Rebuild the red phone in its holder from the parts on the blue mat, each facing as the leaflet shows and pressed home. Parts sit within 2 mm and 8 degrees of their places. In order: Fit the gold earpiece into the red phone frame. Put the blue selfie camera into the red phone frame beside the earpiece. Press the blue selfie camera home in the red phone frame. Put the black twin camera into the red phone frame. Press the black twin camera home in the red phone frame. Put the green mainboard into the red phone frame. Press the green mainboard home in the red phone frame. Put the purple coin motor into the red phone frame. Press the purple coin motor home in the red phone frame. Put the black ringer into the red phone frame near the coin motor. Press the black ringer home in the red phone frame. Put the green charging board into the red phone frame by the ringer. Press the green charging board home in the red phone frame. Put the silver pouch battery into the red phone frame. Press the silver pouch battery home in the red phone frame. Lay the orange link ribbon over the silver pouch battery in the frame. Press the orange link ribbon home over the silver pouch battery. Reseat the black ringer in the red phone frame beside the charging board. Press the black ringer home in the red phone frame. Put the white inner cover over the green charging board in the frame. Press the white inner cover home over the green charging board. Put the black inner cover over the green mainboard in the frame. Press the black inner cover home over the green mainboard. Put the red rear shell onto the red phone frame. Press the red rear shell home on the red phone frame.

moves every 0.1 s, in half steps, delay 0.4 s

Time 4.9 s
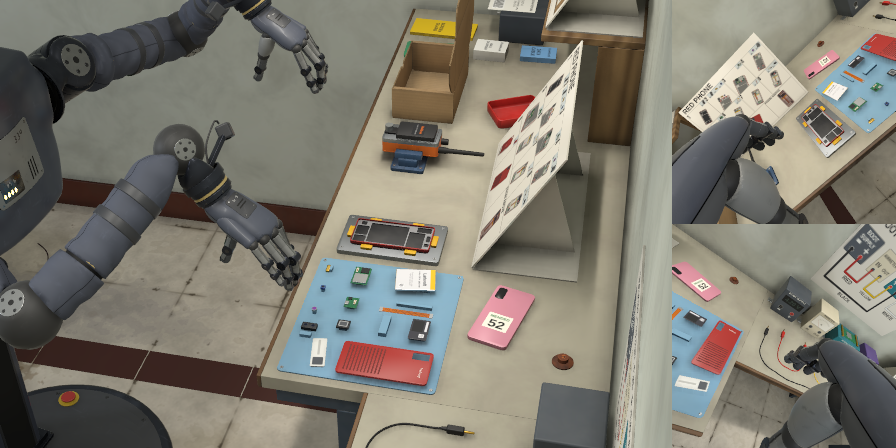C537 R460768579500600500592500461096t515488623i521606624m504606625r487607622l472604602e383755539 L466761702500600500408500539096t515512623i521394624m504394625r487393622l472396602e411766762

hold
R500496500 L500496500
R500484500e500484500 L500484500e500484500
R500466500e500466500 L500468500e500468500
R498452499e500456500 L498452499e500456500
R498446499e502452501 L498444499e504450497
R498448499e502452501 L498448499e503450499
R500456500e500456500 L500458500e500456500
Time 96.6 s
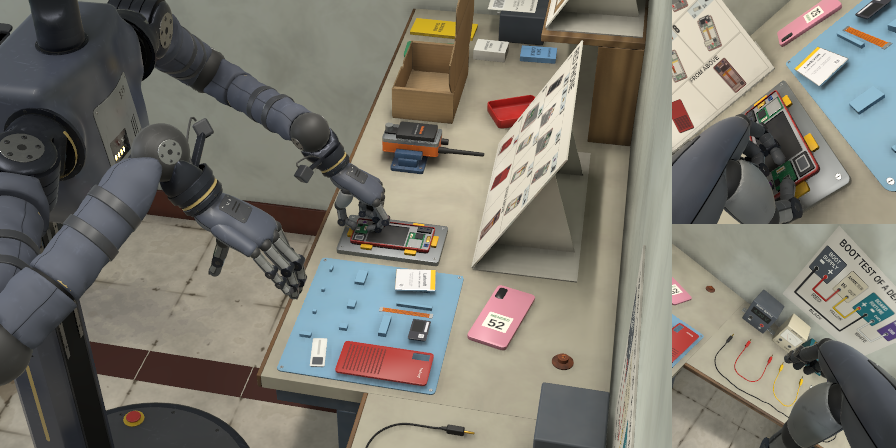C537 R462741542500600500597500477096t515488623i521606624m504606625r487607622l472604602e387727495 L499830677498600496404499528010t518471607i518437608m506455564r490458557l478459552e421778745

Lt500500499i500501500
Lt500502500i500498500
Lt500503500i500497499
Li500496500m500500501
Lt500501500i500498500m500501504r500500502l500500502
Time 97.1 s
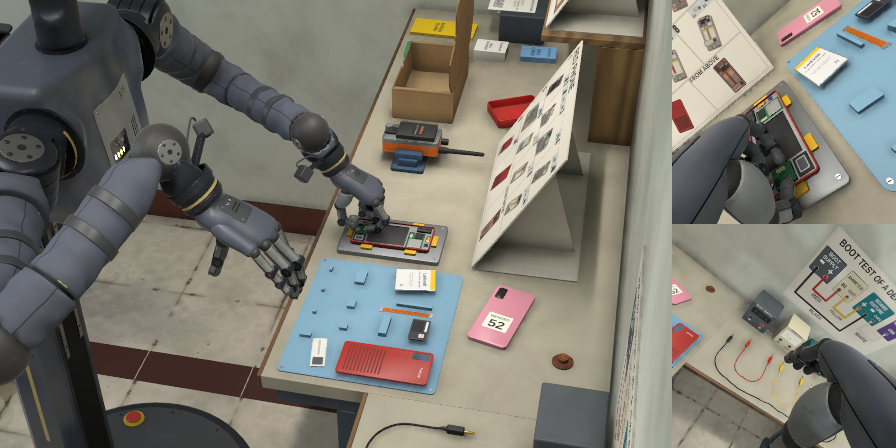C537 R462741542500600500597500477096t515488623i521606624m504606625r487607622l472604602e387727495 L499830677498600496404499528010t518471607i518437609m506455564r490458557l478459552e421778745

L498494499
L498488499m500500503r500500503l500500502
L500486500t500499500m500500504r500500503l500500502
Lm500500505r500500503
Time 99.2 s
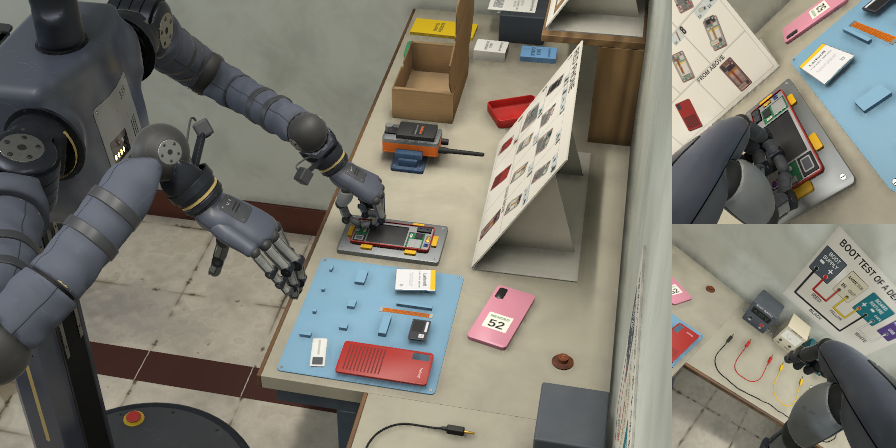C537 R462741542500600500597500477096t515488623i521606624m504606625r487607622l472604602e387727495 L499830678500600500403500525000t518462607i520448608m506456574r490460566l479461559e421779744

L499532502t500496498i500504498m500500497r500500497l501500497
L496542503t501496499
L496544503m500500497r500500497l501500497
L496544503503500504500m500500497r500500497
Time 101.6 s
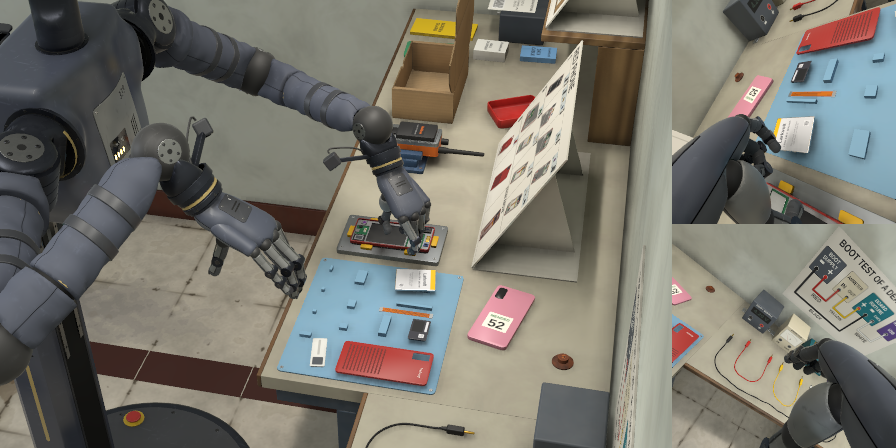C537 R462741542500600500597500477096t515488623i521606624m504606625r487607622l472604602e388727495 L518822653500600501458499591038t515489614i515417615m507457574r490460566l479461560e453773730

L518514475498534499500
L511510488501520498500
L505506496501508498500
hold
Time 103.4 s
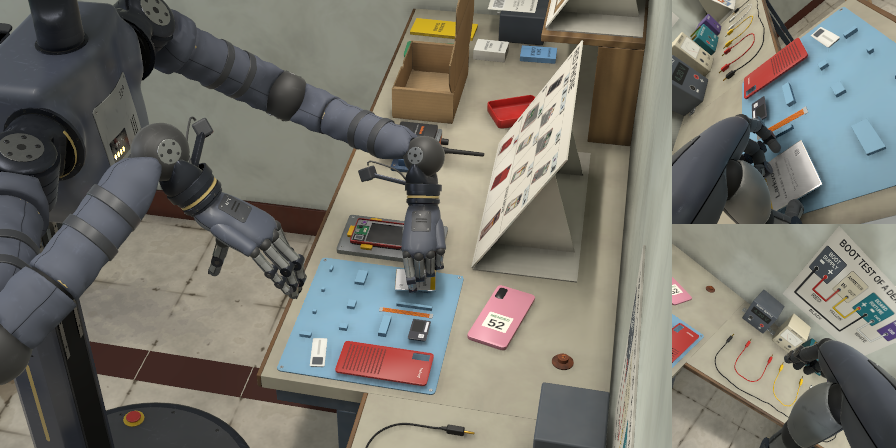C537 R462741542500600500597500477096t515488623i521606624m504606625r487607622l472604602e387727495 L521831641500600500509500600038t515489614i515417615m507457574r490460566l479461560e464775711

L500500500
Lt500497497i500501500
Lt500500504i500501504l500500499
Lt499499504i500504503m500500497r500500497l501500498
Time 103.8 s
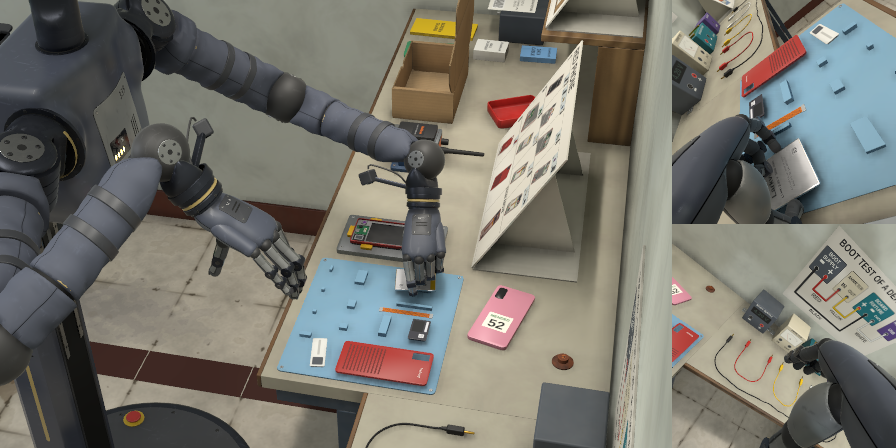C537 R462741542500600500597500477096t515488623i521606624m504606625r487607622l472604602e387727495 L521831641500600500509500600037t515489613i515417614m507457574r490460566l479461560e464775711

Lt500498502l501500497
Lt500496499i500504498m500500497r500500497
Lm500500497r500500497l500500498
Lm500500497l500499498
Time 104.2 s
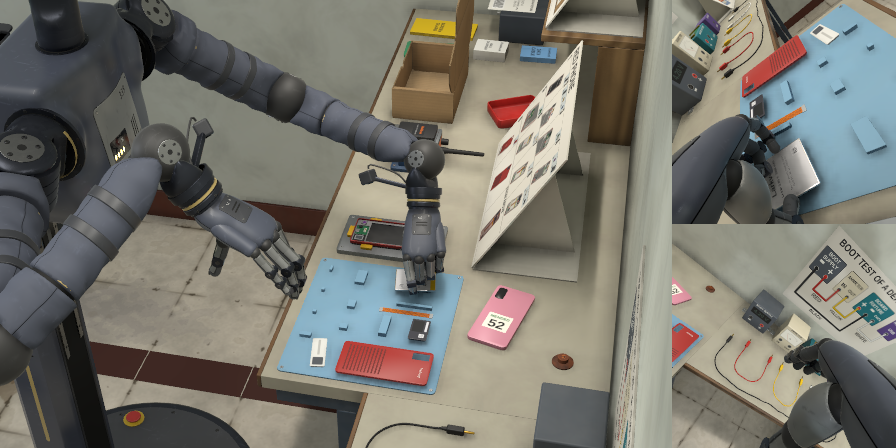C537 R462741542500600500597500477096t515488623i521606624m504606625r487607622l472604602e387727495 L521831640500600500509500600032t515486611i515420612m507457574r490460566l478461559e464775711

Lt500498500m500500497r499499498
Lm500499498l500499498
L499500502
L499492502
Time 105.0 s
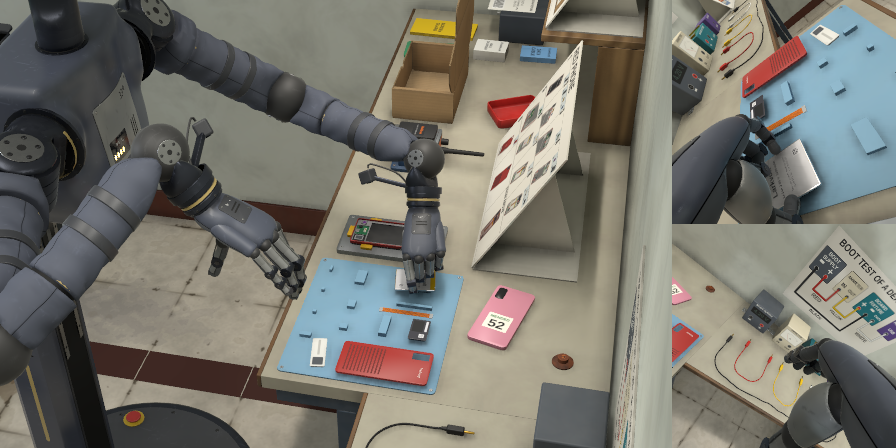C537 R462742542500600500597500477096t515488623i521606624m504606625r487607622l472604602e387727495 L521830641500600500509500600032t515485611i515421611m507456567r490459560l478460554e464775711

L478480567500508500500m500499498r500499498
L472488578499508502500m500499498r500499498
L471496580499508502500
L471504580500510500500
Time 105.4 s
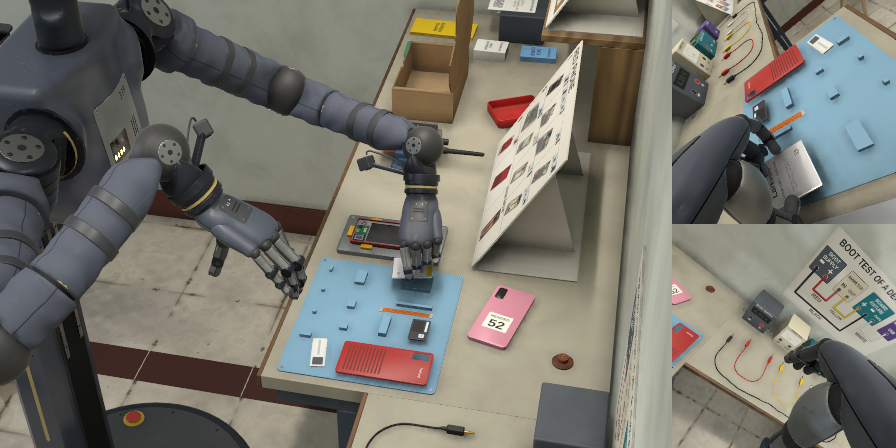C537 R463742542500600500597500477096t515488623i521606624m504606625r487607622l472604602e387727495 L519825647500600500512500599032t516485611i516421611m507456565r490458558l478459553e463773717

L475508573500510500500
L480512559501508503500
L486516540502506501500
L492516523500506500500
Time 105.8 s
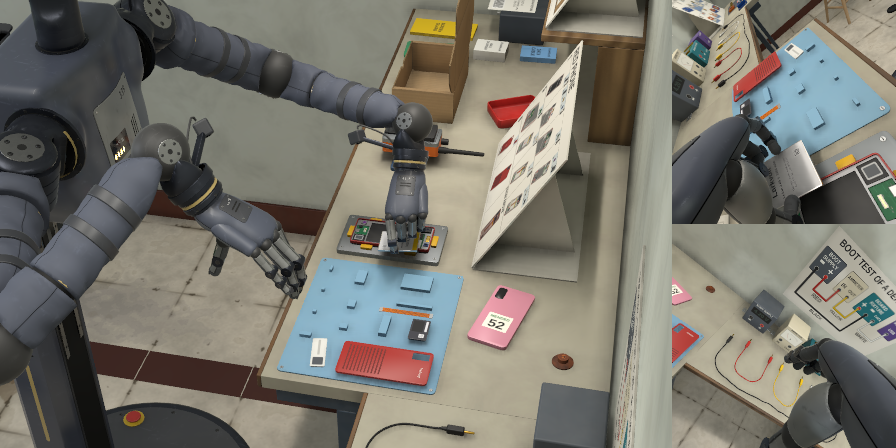C537 R462741542500600500597500477096t515488623i521606624m504606625r487607622l472604602e387727495 L513823664501600500519500598033t515485611i516421611m507455563r490457556l478458551e456770730

L495512509
hold
L500502500
hold
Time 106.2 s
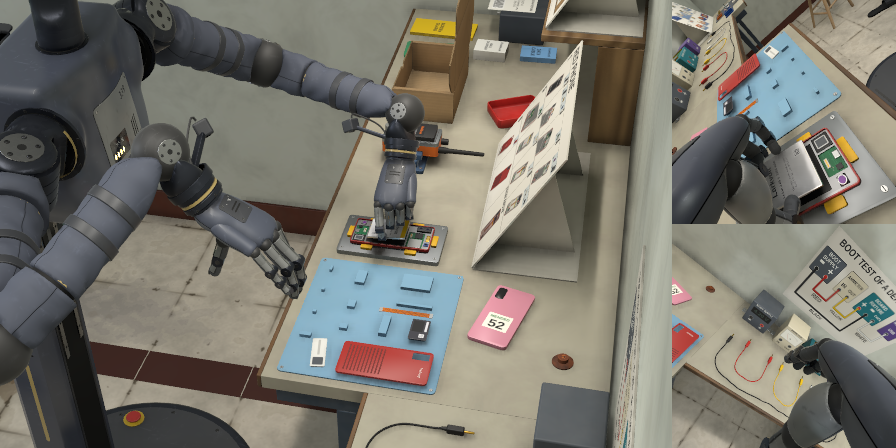C537 R462741542500600500597500477096t515488623i521606624m504606625r487607622l472604602e387727495 L510827673500600500524500597033t515485611i516421611m507455563r490457556l478458551e452769735

hold
L501504498504500509500
L502510496505500516500
L502510496502500513500
hold
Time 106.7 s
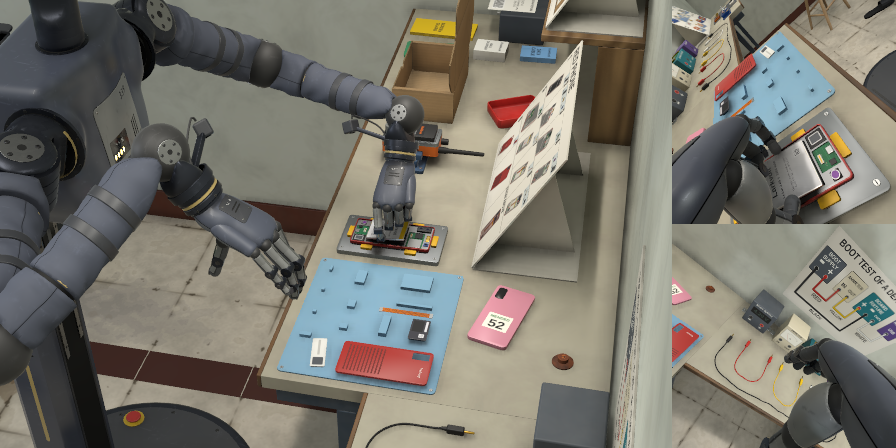C537 R462741542500600500597500477096t515488623i521606624m504606625r487607622l472604602e387727495 L510827674500600500524500597033t515485611i516421611m507455563r490457556l478458551e452770735

L500502500
hold
hold
hold
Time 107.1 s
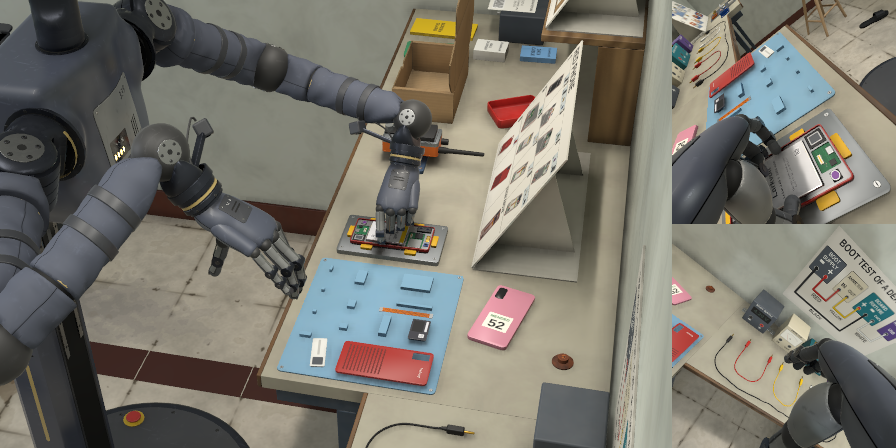C537 R463742542500600500597500477096t515488623i521606624m504606625r487607622l472604602e387727495 L510829673492600502524500597033t515485610i516421611m507455563r490457556l478458551e455770731

L499500502500498500500
hold
hold
hold
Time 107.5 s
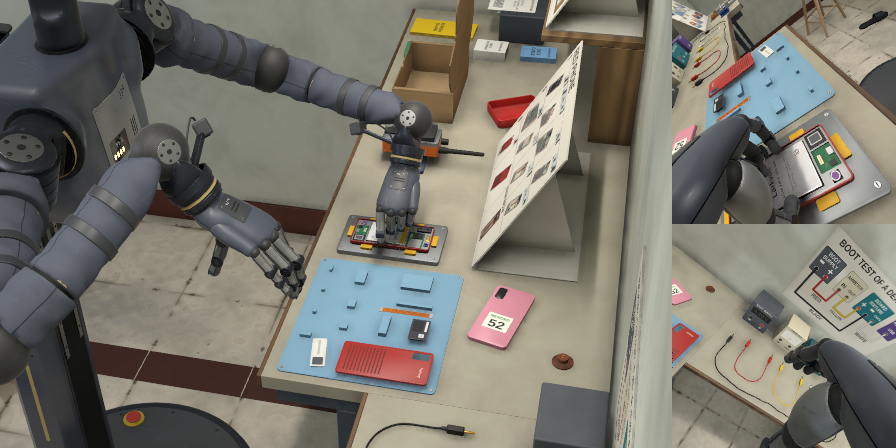C537 R462741542500600500597500477096t515488623i521606624m504606625r487607622l472604602e387727495 L510829673492600502524500597033t515485610i516421611m507455563r490457556l478458551e455770731

L500502500t501497500i500503500
Lt499500500i500501500
L500498500t500502502i500499502
L500490500
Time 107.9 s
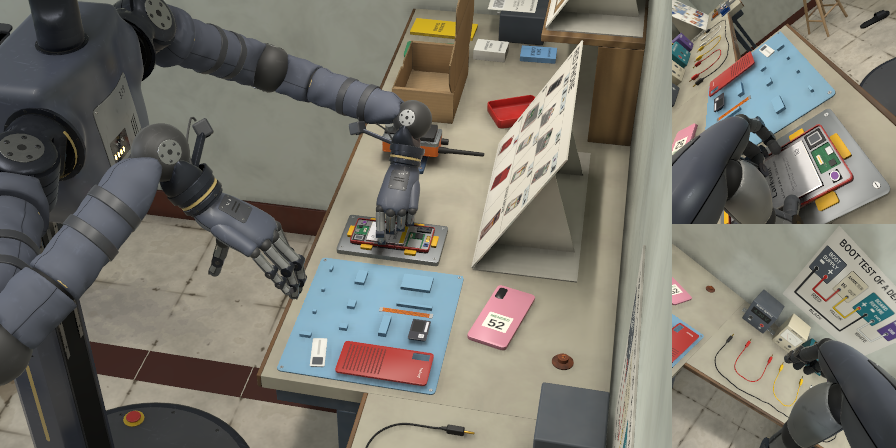C537 R462741542500600500597500477096t515488623i521606624m504606625r487607622l472604602e387727495 L510829673492600502524500597033t515485610i516421611m507455563r490457556l478458551e455770731

L502488501t500501502
L500492500t500501501i500499501m500501503r500501502l500501501
Li500498500m500502507r500502504l501503503
Lt500501500m500502507r500503504l501502505
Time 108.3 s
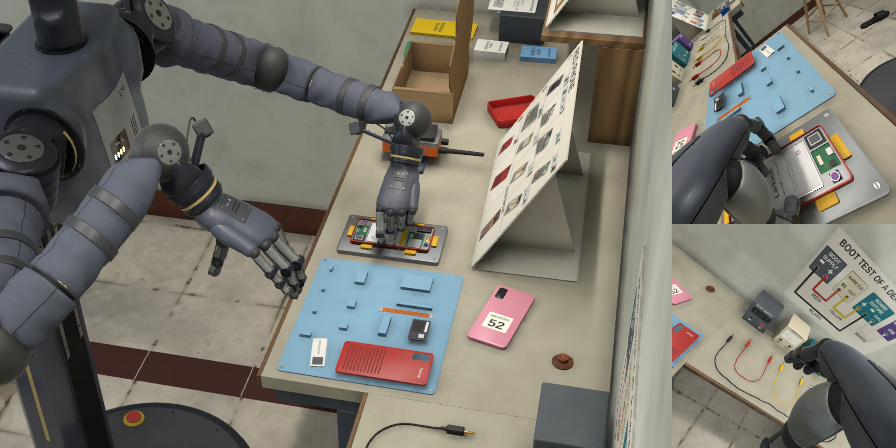C537 R462741542500600500597500477096t515488623i521606624m504606625r487607622l472604602e387727495 L510828673492600502524500597034t515487612i516420613m507455563r490457556l478458551e455770731

Lt500501500m500500506r500501505l500500504
Lt501493494i501507494m500500505r500501506l500500505
L503500499499500497500t501488493i501511494r500500505
L503500499498500495500t501490495i501510496
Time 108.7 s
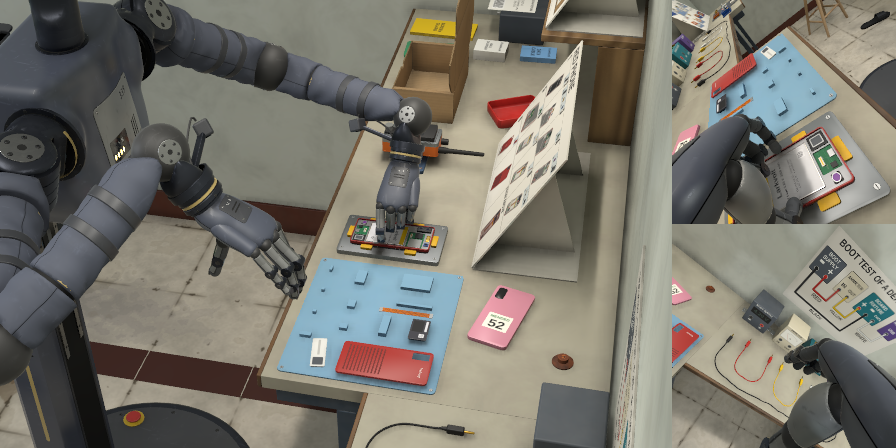C537 R462741542500600500597500477096t515488623i521606624m504606625r487607622l472604602e387727495 L510827673492600502524500597035t515488613i516418613m507457569r490459560l479461555e455770732

L503502499499500493500t500499498i500502499
L503504499t500499499i500503499m500500498r500500498l501500498
L503504499500502496500t501500500i500502500m500499500r500500499l501500500
L503504499498502495500t501498500r500500501
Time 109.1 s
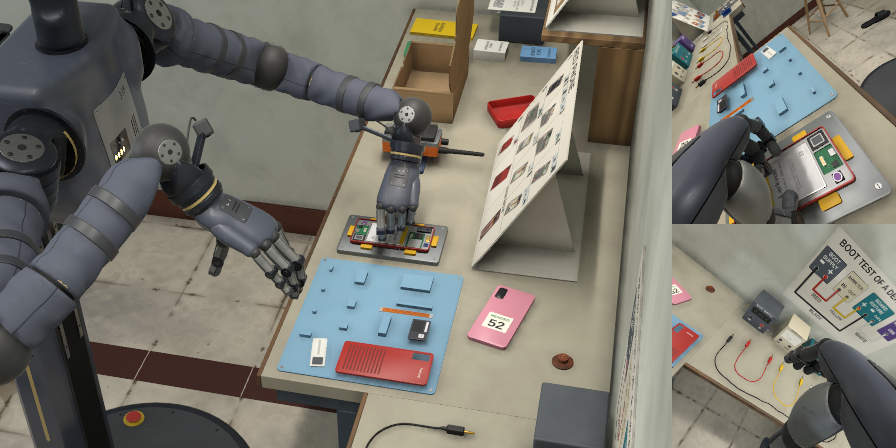C537 R463741542500600500597500477096t515488623i521606624m504606625r487607622l472604602e387727495 L510827673494600501524500597020t516478607i517428608m507457574r490460566l478461559e454770732

L501506498498500495500t500499500i500501500r500500501l500500501
L501508498498500495500t500496499i501504499m500500498r500500498l500500499
L500508500t500499500i500499500m500500501r499500500l500500501
L500508500r500500501l500500501
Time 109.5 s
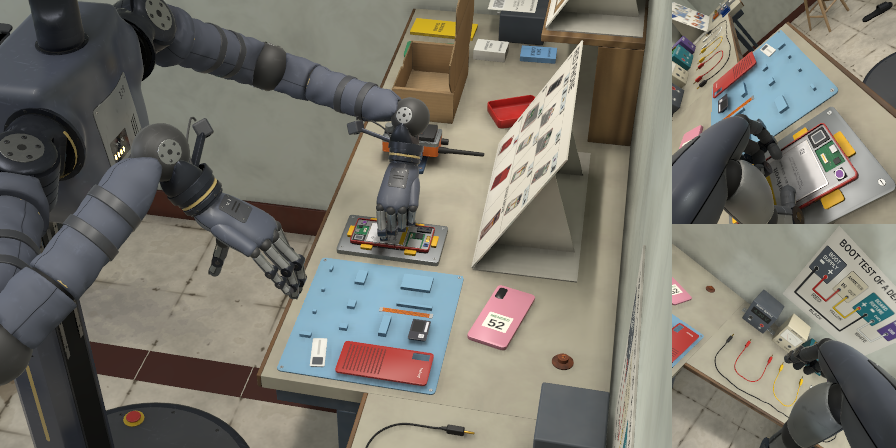C537 R463741542500600500597500477096t515488623i521606624m504606625r487607622l472604602e387727495 L511828673498600501525500597019t517477606i517431608m507456573r490460565l479461559e454770732

L500510500t500501501l500500501
L500510500
L500510500
L500510500i500500501
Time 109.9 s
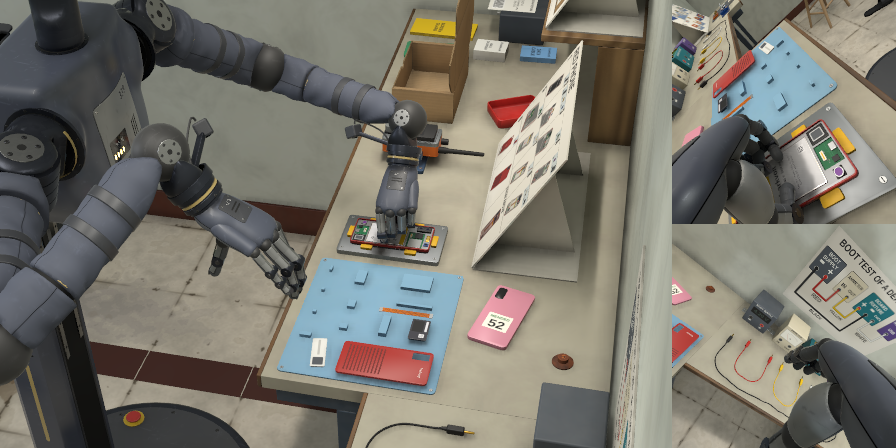C537 R462741542500600500597500477096t515488623i521606624m504606625r487607622l472604602e387727495 L511830673500600500524500597017t517475606i517430607m507456574r490460566l479461560e453771733

hold
hold
Li499499502
L499510502
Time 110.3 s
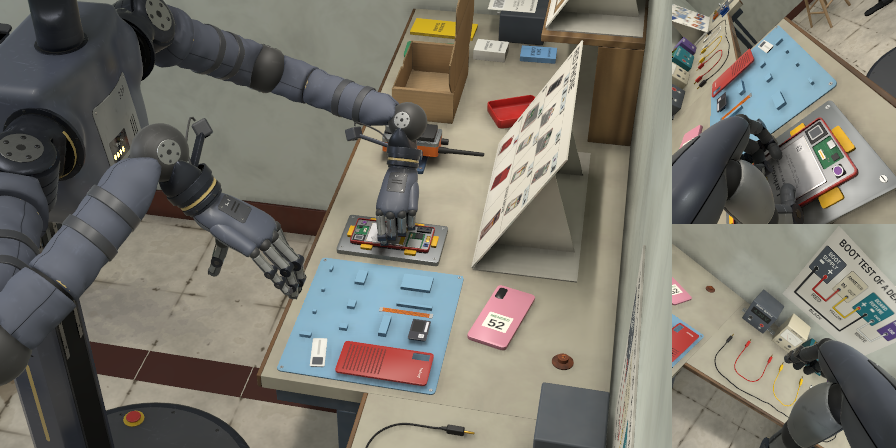C537 R462741542500600500597500477096t515488623i521606624m504606625r487607622l472604602e387727495 L511831672500600500524500597017t517475606i517431607m507456575r490460566l479461560e453771732

L499504502t500503501i499497502
L501494503t500504501i499496502
L502482492i499495502
L502472471t500501500
L502470445497500501500t500499499i500500499
L505478419e529504463
L507486402497500501500t500499500i501502499
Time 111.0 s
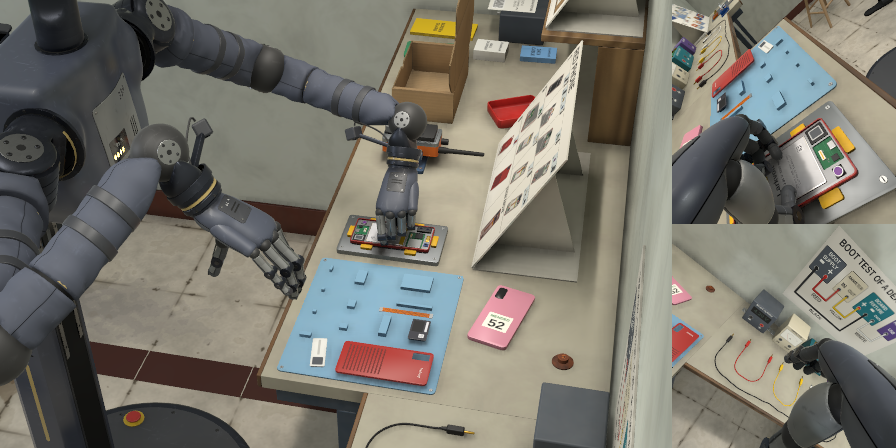C537 R463742542500600500597500477096t515488623i521606624m504606625r487607622l472604602e387727495 L511830673500600500524500597021t517478607i517428608m507456575r490460566l479461560e453771732

L507494393497500501500i500501500
L506498390497500501500
L506502390497500501500
L507506397496500500500
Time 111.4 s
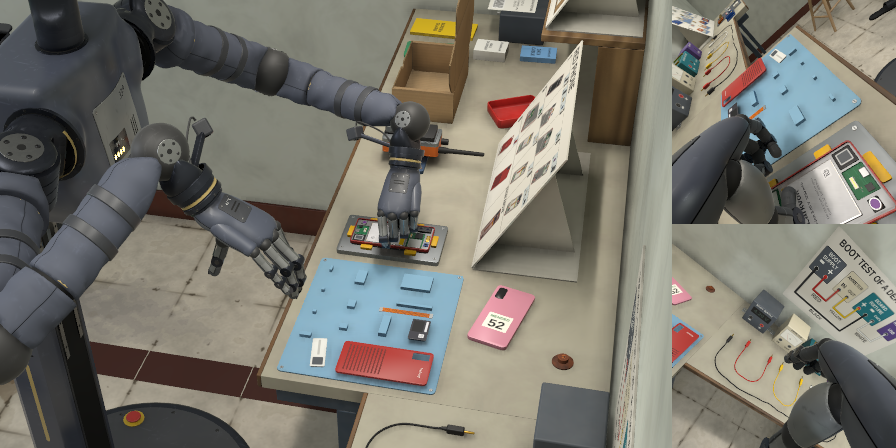C537 R462741542500600500597500477096t515488623i521606624m504606625r487607622l472604602e388727495 L512824659500600499525501597022t517478606i517428608m507456575r490460566l479461560e459772725

L507510411496500500500
L504514432
L503516456498500499500
L502514476
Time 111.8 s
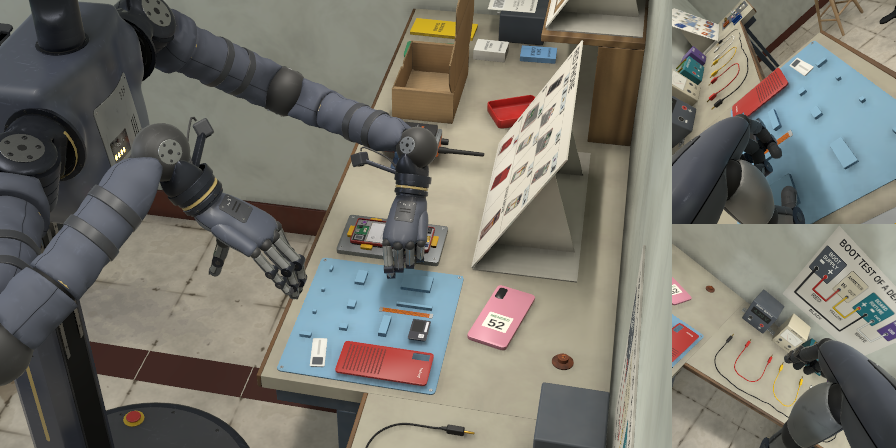C537 R462741542500600500597500477096t515488623i521606624m504606625r487607622l472604602e388727495 L513824635498600497525503597021t517478607i517428608m507456575r490460566l479461560e465775708

hold
hold
hold
L492500502t501493500i501508500
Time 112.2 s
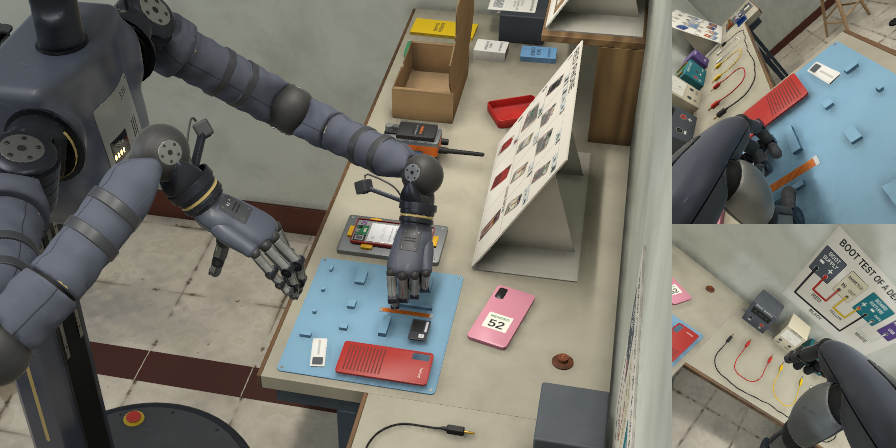C537 R463741542500600500597500477096t515488623i521606624m504606625r487607622l472604602e388727495 L514827622498600495525505597021t517478607i517428608m507456575r490460566l479461560e466776699

L482502504t500495500i500502500
L477506506499500502500t500497499i501503499m500500498r500500498l500500498
L474510506t500499500i501505500m499500500r500500499l501500500
L477512506t500499500i500505500r500500501
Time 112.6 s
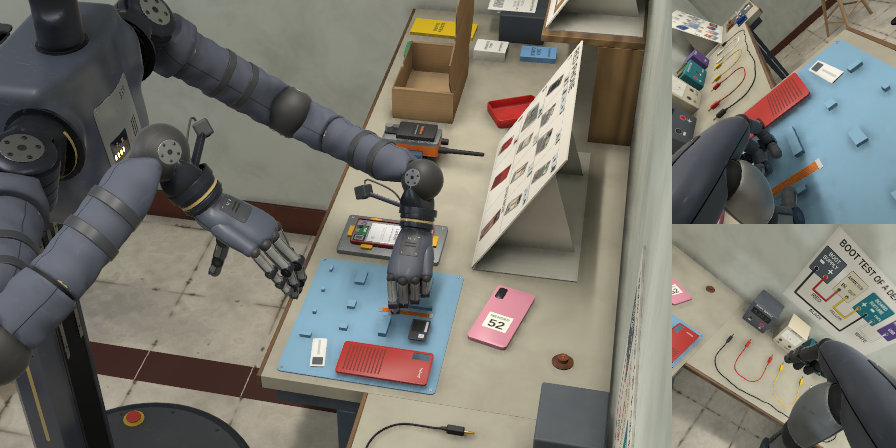C537 R462741542500600500597500477096t515488623i521606624m504606625r487607622l472604602e388727495 L514828622499600495525505597020t517478607i517429608m507456575r490460566l479461560e466776700

L482514504t500498500i500505500r500500501l500500501
L490514502t500497500
L495512502t500496500
L496512500t500499500
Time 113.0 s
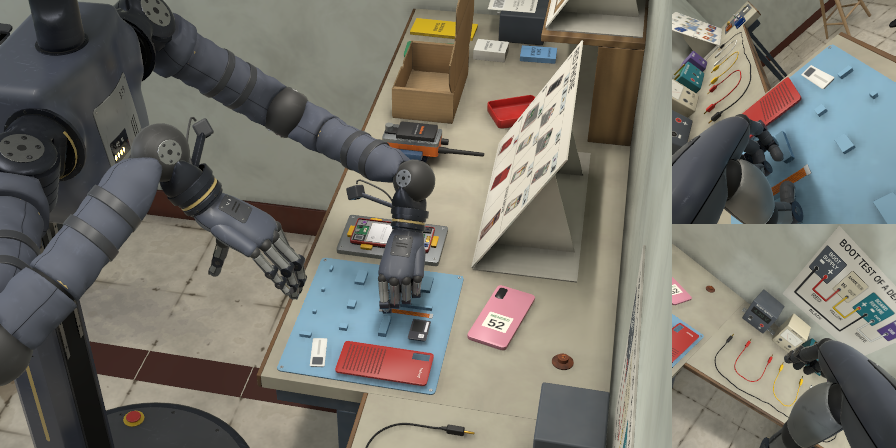C537 R462741542500600500597500477096t515488623i521606624m504606625r487607622l472604602e388727495 L509830623498600494525506597011t517472607i518436608m506456574r490460566l479461559e463778703

L498514499498500499500t501499499i501504499m500500499r500500499l500500499
L500512500t500499500i500501500m501500500r499500500l501500500
L500508500t500498499i500502499r500500499l501500500
Lt500499500i500498500m500500501r500500501
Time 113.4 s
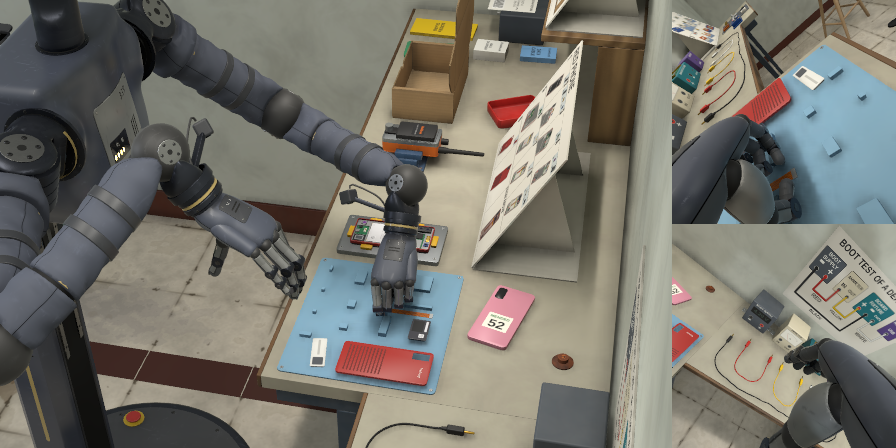C537 R462741542500600500597500477096t515488623i521606624m504606625r487607622l472604602e388727495 L507832623498600494525506597007t517469607i518438608m506456574r490460566l478461560e462780703

L501504498
Lt500500501i499498501
hold
Lt500497501i500503501
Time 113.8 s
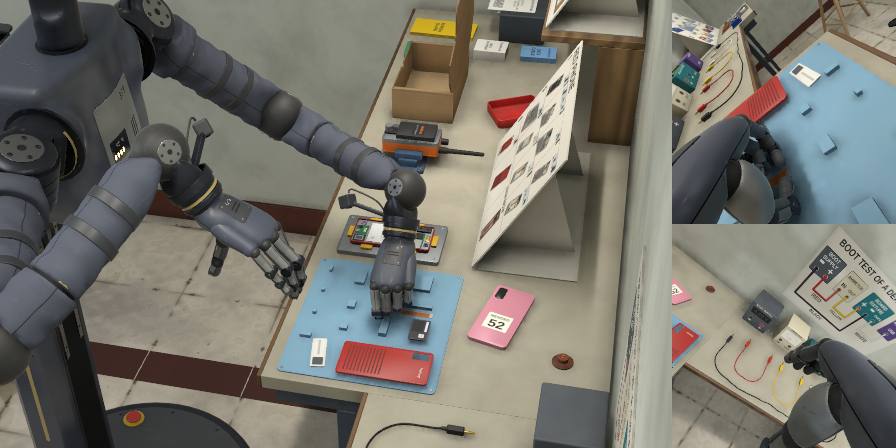C537 R462741542500600500597500477096t515488623i521606624m504606625r487607622l472604602e388727495 L507834623499600494525507597004t517468606i518440607m507456574r490460566l479461560e461780703

Lt500496501i500504501
Li501505500
L502504501t500497500i501506499
Li501506500
Lt500501499i500502498m500500499r500500499
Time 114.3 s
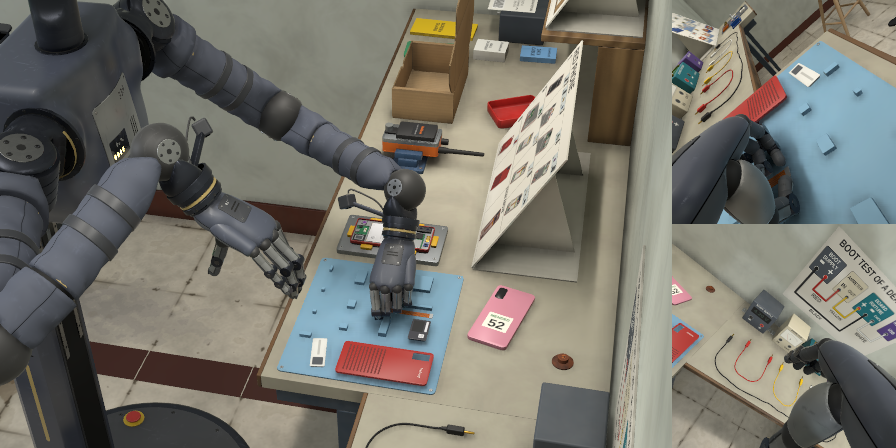C537 R462741542500600500597500477096t515488623i521606624m504606625r487607622l472604602e388727495 L507834623499600494525507597002t518465606i518440608m506456574r490460567l479461560e461780703

Lt500499498i500504497m500500497r500500497l500500498
Lt500498498l500500497
Lt501497498i501505498m500500497r500500497
Lm500500497r500500497l501500497
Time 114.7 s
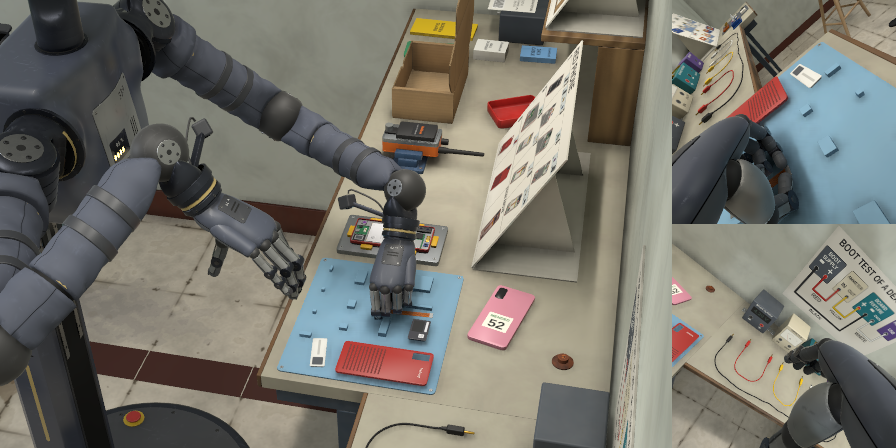C537 R462741542500600500597500477096t515488623i521606624m504606625r487607622l472604602e387727495 L507834622499600493525507597000t518464607i519443609m506456574r490460566l479461560e461780703

hold
Lt500497499m500500497r500500497l501499498
hold
L501500503m500500497r500499498l500499498
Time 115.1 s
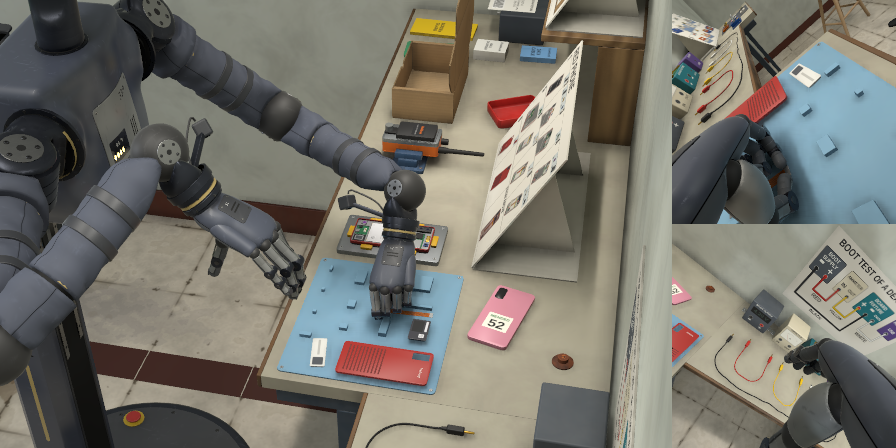C537 R462741542500600500597500477096t515488623i521606624m504606625r487607622l472604602e387727495 L507834623499600493525507597000t518465606i519443608m506456570r490460562l479461556e461780703

L501488503
L503472504
L500464513t500496498m500499498r500499499l500499499
L496466529502502501500
L492474553e497482548
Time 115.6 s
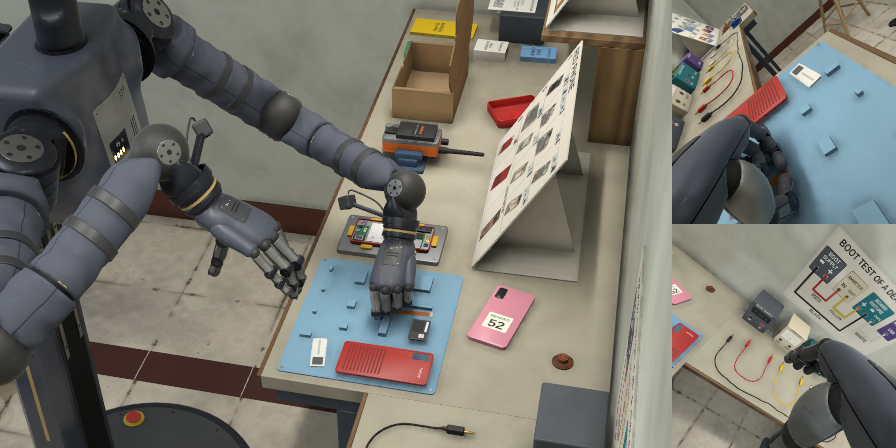C537 R462741542500600500597500477096t515488623i521606624m504606625r487607622l472604602e388727495 L507834623498600494525506597001t518465606i519443608m506456566r490460559l479460553e461780703

L492478575503502499500r499499499e489482564
L490486592503504499500
L489490598503504499500
L487494602503504499500
